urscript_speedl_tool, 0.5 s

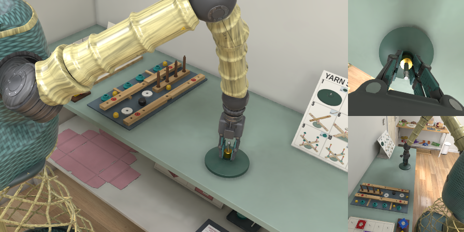R 214 1050 1201, -1 100 1, 96 1 -28, 28. Base. Camera 1109, 1 60 80, 100 -2 0

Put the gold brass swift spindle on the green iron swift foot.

speedl(in_tool([0.002, 0.000, 0.000, 0.00, 0.00, 0.15]), a=5)
rq_move(213)
set_base([0.000, 0.000, 0.000])
